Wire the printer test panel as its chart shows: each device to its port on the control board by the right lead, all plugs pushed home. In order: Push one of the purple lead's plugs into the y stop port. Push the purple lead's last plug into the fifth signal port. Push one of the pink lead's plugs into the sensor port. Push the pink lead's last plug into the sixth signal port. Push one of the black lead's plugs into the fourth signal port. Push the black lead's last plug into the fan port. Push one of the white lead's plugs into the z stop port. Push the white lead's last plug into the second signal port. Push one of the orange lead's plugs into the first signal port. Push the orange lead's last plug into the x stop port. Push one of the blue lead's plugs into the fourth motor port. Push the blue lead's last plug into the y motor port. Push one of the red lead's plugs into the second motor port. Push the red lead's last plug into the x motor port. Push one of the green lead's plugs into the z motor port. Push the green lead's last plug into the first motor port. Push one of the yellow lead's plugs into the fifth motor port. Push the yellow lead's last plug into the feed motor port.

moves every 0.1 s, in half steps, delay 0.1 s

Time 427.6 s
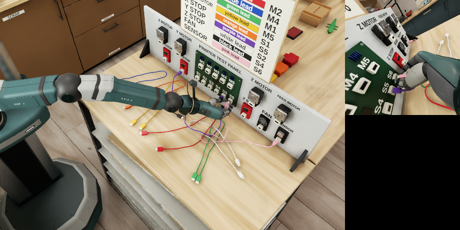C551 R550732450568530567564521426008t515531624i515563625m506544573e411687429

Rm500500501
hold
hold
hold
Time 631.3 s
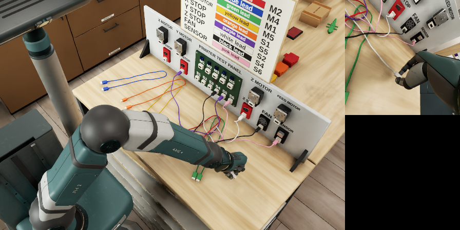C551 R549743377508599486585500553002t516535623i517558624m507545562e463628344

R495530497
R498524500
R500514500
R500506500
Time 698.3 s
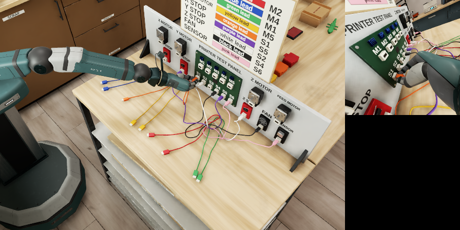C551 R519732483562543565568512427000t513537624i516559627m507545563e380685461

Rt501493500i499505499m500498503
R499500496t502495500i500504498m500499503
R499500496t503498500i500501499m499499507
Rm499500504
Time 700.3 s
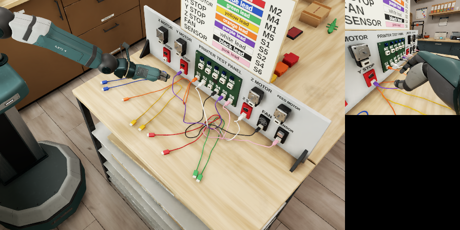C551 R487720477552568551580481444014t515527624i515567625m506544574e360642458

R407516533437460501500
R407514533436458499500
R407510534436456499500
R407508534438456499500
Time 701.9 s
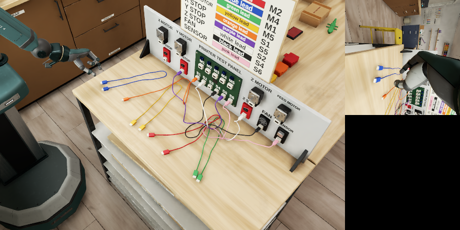C551 R415728494564571470544498590014t515527624i515567625m506544574e322618463

R500500500
hold
hold
B505500500
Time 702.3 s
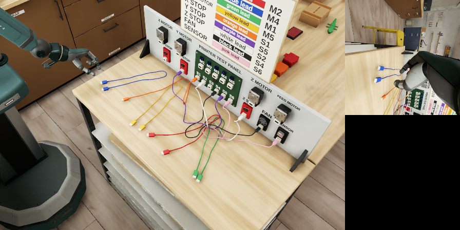C551 R414728494564570470542500591014t515527624i515567625m506544574e322618463

B513500500
B523500501
B533500501
B542500501
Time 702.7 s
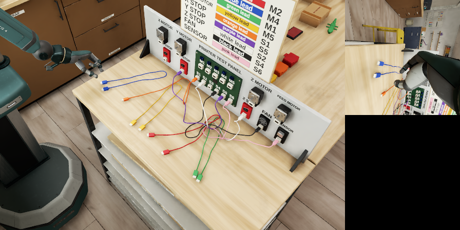C551 R418728489564570470542500591014t515527624i515567625m506544574e325618460

B550500500
B557500501
B563500501
B567500501
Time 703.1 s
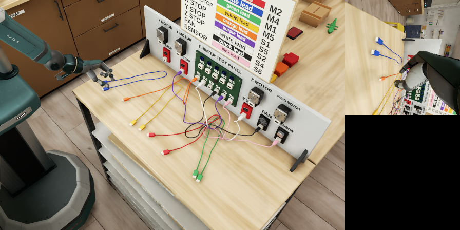C551 R434728474564570470542500591014t515527624i515567625m506544574e339618445

B570500501
B571500502
B571500502
R500500500 B569500501
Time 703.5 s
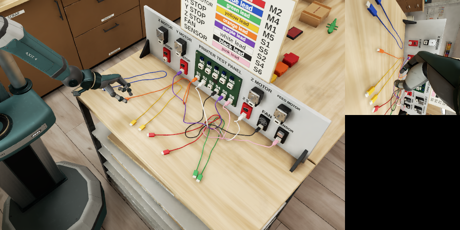C551 R452728456564570470542500591014t515527624i515567625m506544574e360618425

B567500501
B563500501
B558500501
B551500501
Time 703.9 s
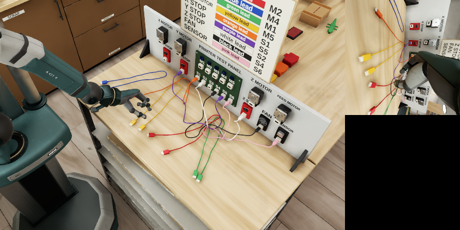C551 R472728437564571470541500591014t515527624i515567625m506544574e379618405

B543500501
B534500501
B524500500
B514500500
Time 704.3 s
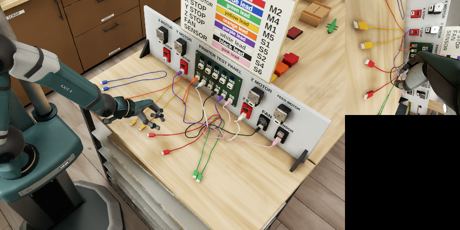C551 R485728424565571471541500591014t515527624i515567625m506544574e393618392

hold
hold
hold
hold
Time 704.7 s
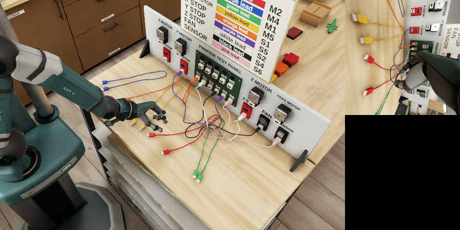C551 R487728421565570471541500591014t515527624i515567625m506544574e395618389

R488502511500496500500
R475504526500492500500
R456506544500486500500
R442508562500482500500
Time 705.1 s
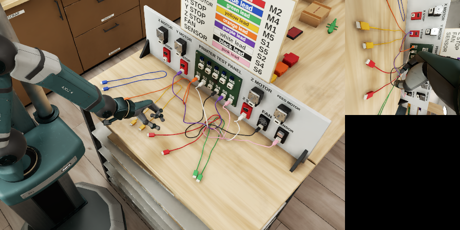C551 R484729425566570473538500593014t515527624i515567625m506544574e394617390

R431510578500476500500
R427512589500472500500
R429514597500472500500
R430514603502470502500
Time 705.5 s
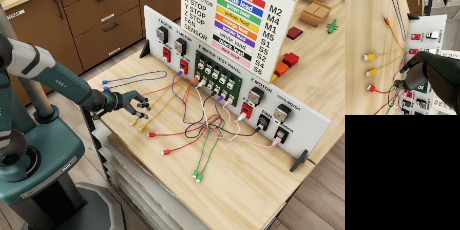C551 R470731441570570485521501598014t515527624i515567625m506544574e391617393

R428516602500470502500
R425518598500470502500
R425520586502474502500
R430520573502476502500
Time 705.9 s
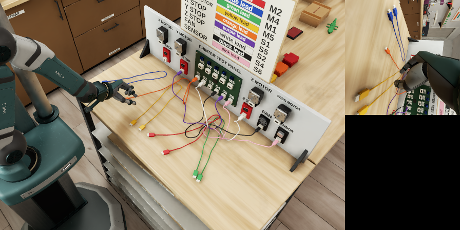C551 R456734461571570499500501600014t515527624i515567625m506544574e390618399

R446516553500482500500
R463510535500488500500
R478506519
hold
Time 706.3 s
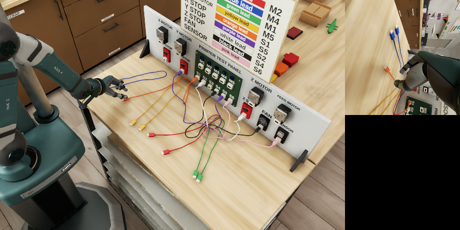C551 R447737469571571507490501599014t515527624i515567625m506544574e390619404

hold
hold
R498500502500500500500
hold
hold
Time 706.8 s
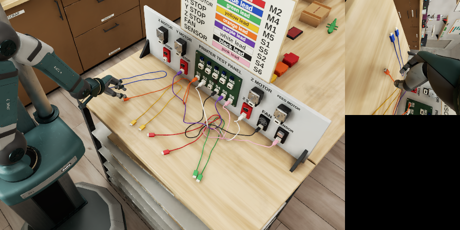C551 R445738471570571508489500599014t515527624i515567625m506544574e390620405

hold
hold
R500512502502500498500
R501524504
R501534504500498498500
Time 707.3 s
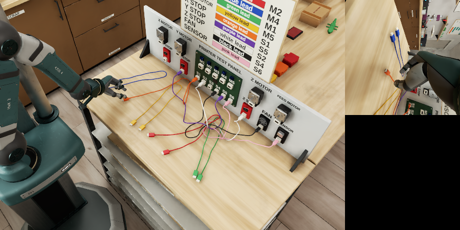C551 R445738471571570508489500599014t515527624i515567625m506544574e390620406

R503534503
R500530502
R500524502
R500522500
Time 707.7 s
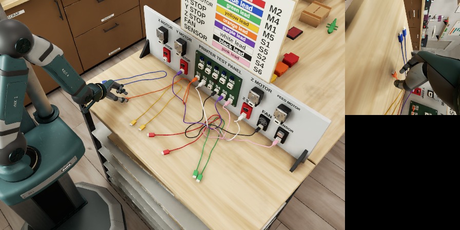C551 R446746472571570509488500599014t515527624i515567625m506544574e395624412

R500518500
R498512498
hold
R500504498500500500500
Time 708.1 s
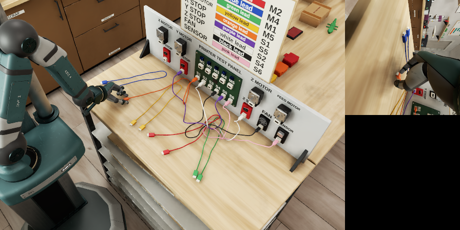C551 R446749472571570509488500599014t514527624i515567625m506544574e397626415

R500502500t501504500i501495500
hold
hold
Rt501503501i501494500
R500504498t500503501i500494500
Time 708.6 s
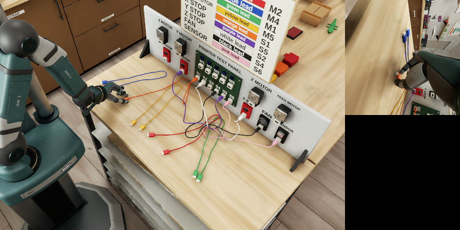C551 R446748472571569509488499599009t515530624i515565626m506543574e397626415

Ri501493499
Rt500506500i501492500
Rt501507499i501491499
Ri501491499
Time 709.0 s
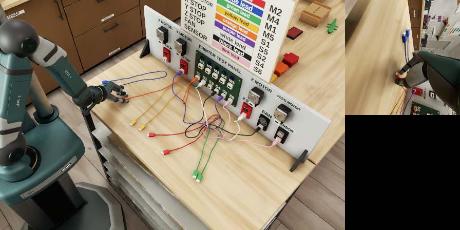C551 R446748472571569509488499599005t514533625i515561626m506543574e397626415

Rt500503499
Rt501506498i502489496m500500499
Rt501510497i503485495m500500497
Rt501511496i503485494
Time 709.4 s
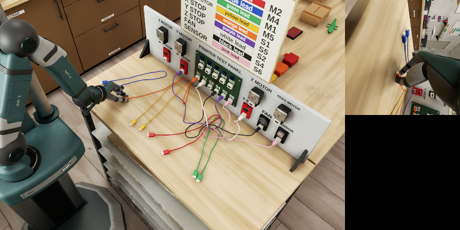C551 R446748472571569509488499599001t515536625i515559627m506543574e397626415

Rm500500497
Rt501510497m500500497
Rm500500497
Rm500500497
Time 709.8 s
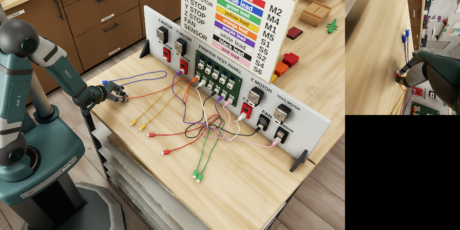C551 R446748472572569509488499599000t515537624i516559626m506544571e397626415

hold
R502506498496506511500t500507498i502488497m500500497
R502508500494512522500t500506498i502489497m500500497
R504508501497518531500t500505498i502490497m500500497
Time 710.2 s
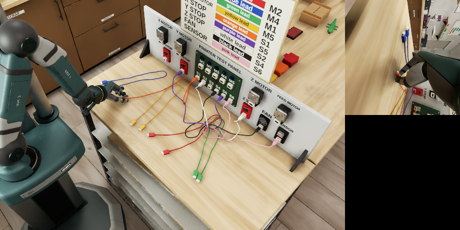C551 R446748472570571508489499599000t515536624i516559626m506544567e397626415

R505508505498524537500m500501498
R505508505498528539500t500506499i501492498m500501500
R505508505500530537500i501494499m500500501
R507510505502532536500
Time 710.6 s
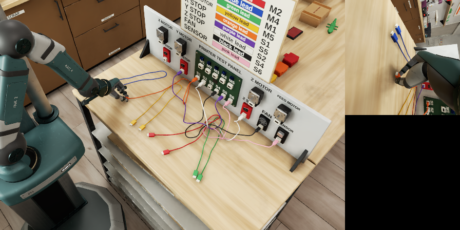C551 R446748473552586498505499600002t515533625i516556626m507545565e395624412

R507510505505534534500t502508498m500499502
R507512505507536531500
R507512505509538531500i500498499
R507512505510538528500
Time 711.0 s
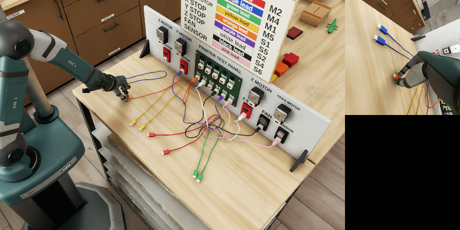C551 R447748474529595492529499596003t512531625i516553625m507544567e396624411

R509512504512538526500i501498499m500500501
R509512504514540526500t505510498
R509512502515540523500i500498499
R507512503517540521500
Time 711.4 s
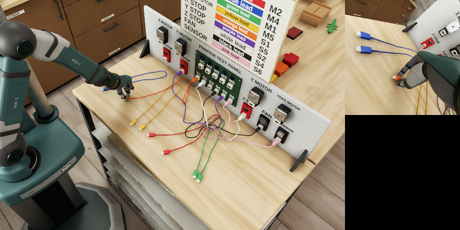C551 R447748475510599494551500586003t510530625i517553625m507544567e397625412

R507512503519540520500
R506512501523542520500
R506514499524540517500
R506514499524540515500
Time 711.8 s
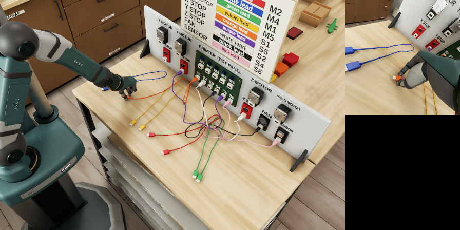C551 R449748476493599507576501565002t509532625i516554625m507544568e399625411

R506514499526538515500
R506516499529538512500
R503518497531536512500
R503518497531536512500
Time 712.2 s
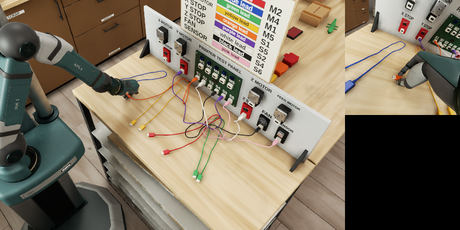C551 R450747476487595528591500542002t509533624i516555625m507544568e399625411

R505520497533534509500
R506520499536532506500
R505522497538530506500
R505520497538526504500
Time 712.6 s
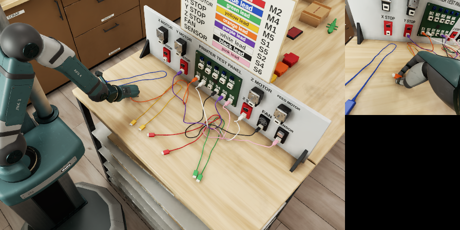C551 R451748476490585552598500519001t514534625i516557626m507544568e401626412

R507518494539524502500
R507520494541522501500
R509520494541520501500
R509520494541518499500
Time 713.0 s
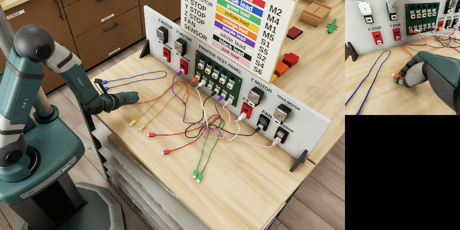C551 R452749476499566575600500502002t517533625i516555625m507544568e407632417

R509518494538514498500
R507516496530510498500
R505514497520506500500
hold
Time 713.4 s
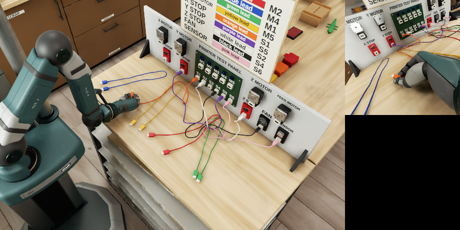C551 R453749476508543590600499492003t518531626i516553625m507544568e415642424

hold
R502510500
hold
Rt498511497i501496499
Rt498515496i501492498m500501499
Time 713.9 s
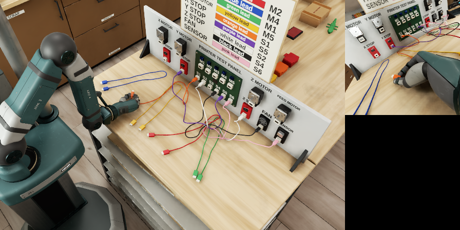C551 R453749476509539591600499490003t518531626i517553625m507543568e416644425

R502506500t499517495i502490497m500501498
R502490502i501490496m500500497
R504470499t499518495i502490496m500500497
R515444493502504500500t499515495i501490496m500501497
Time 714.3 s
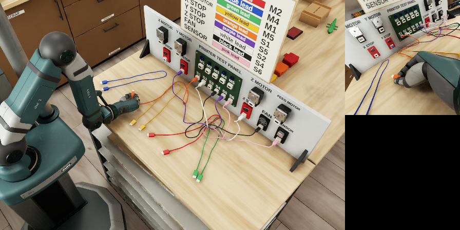C551 R454749476509540591600500490002t517532625i517554626m506544566e416643425

R532432485500508500500t499511497i501493498
R563444472500514500500t500509498i501494498m500501500
R591464458500520500500m500499502
R606476450500524500500
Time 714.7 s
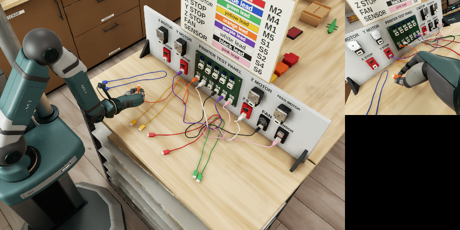C551 R461737473514540591599500485002t515534625i516556626m506545563e411633416

R609478448500522500500t501510497i501491497
R609478448500522500500t501511497i501489497
R609478448500522500500t501512496i501488496m500501499
R605480448500520500500t501512496i502487495m500501498
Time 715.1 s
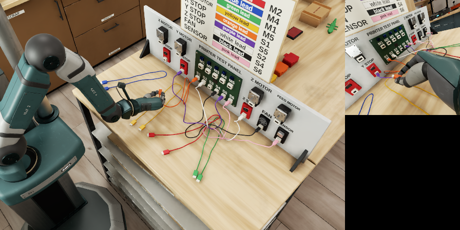C551 R484732463528540588595500470001t515534625i516556626m507544565e415632408

R596482451500518500500t501514496i502486495
R573486460500512500500
R549490471500508500500t501515495
R525496484t501513496i502488496
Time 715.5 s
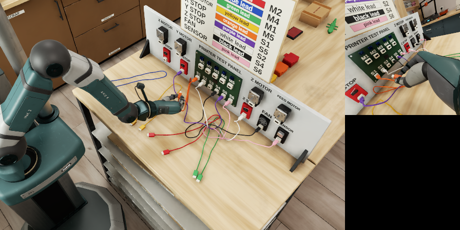C551 R504728454538539584591501458002t515534625i516556626m507545563e419633403

R510498492500502498500t501509497i502491497
Rt501507498i501492497m500500501
hold
Rt501508498m500499502
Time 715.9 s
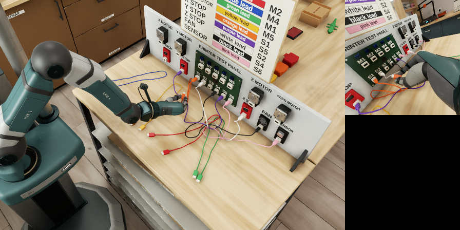C551 R507728453540539583590500457002t515534625i516556626m507545564e420633402

hold
hold
R500500498
hold
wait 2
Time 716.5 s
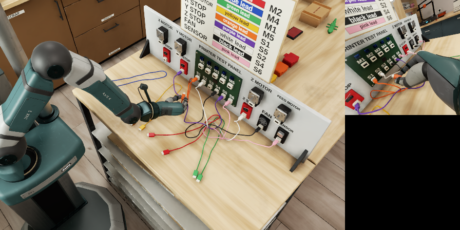C551 R507728453540539583590500457002t515533625i516556626m507544565e420633402

B498500500
B490500500
B478500500
B466500499
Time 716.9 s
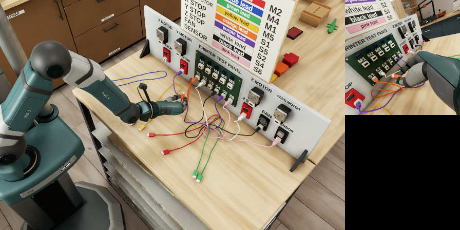C551 R506728453540539583590500457002t515533625i516556626m507544565e419633403

B457500499
B448500498
B441500498
B436500498
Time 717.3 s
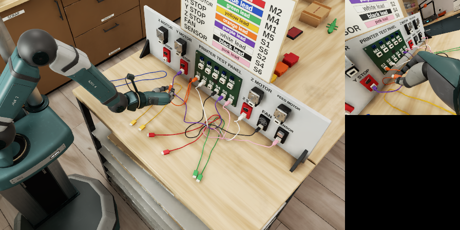C551 R492728467540539583590500456002t515533625i516556626m507544565e407633415

B432500498
B431500498
B432500498
B436500498
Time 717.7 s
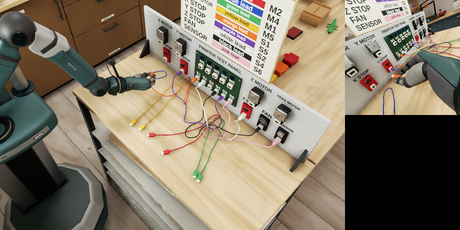C551 R474728485540539583590500456002t515533625i516556626m507544565e387633435

B440500498
B447500498
B456500498
B467500499
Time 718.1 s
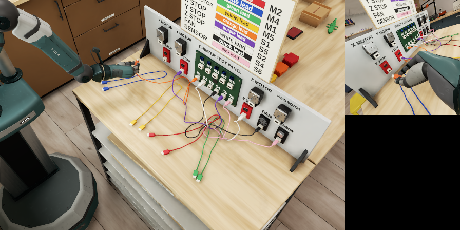C551 R455728504541539582589500455002t515533625i516556626m507544565e370633453

B478500499
B490500500
hold
hold
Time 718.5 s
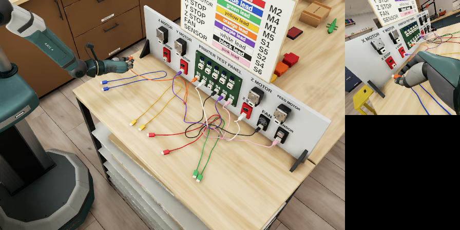C551 R450728509541539582589500455002t515533625i516556626m507544565e362633460

hold
hold
hold
R514500487500504500500
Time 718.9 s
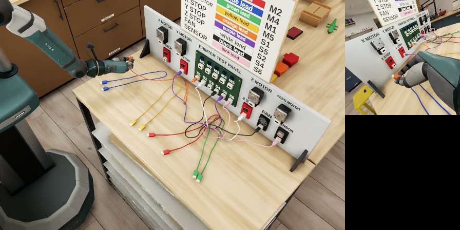C551 R450728509541539582589500455002t515533625i516556626m507544565e363633460

R527498472500506500500
R545498453500512500500
R560498436500514500500
R571498423500518500500
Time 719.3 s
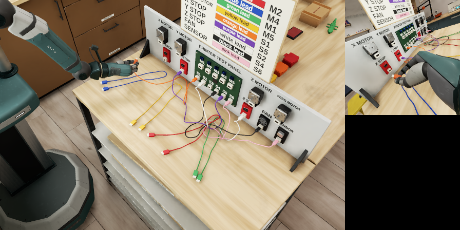C551 R457727502546539580587500450002t515533625i516556626m507544565e364634458

R578498418500518500500t501509498m500500501
R580498415500518500500t501511497i501491497m500501500
R581498413500518500500t502512497i502490497m500500499
R581496413500518498500t502513496i502488496m500501498
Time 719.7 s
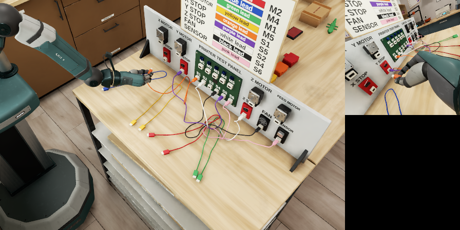C551 R474727486555539574580500440002t515534625i516556626m507545566e370638452

R581496413500516500500t501514496i502487496m500500498
R581498413500516500500i502485495
R579498413500516500500m500500499
R574498416500514500500i502486495
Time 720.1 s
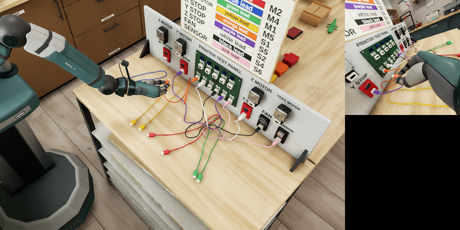C551 R489727471562539568573500432001t516534625i516556626m507545564e377643446

R567498424498512500500t502515495
R551498442498510498500
R534498460500506498500
R515498476
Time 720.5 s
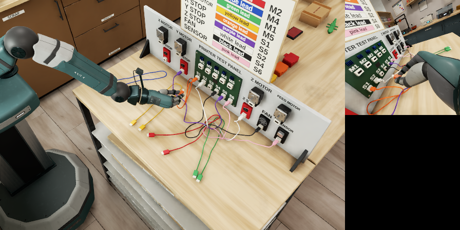C551 R504726456568539562567500426001t516534625i516556626m507545563e382650441

Rt501511497i502490496m500500499
Rt500508498i501493498m499500500
Rm500500501
Rm500499502
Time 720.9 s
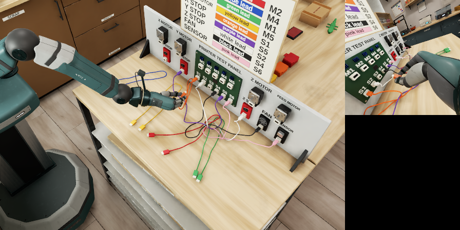C551 R506726454569539561566500425002t516534625i516556626m506545563e383651440

Ri502491497m500499502
hold
R500498498
hold
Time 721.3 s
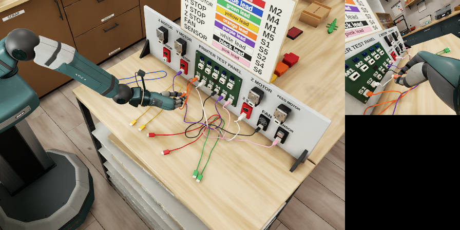C551 R506726454569539561566500425002t515534625i517556626m506544565e383651440

hold
R500500500
hold
B497500499
B489500499
R498498500500500500500 B477500499
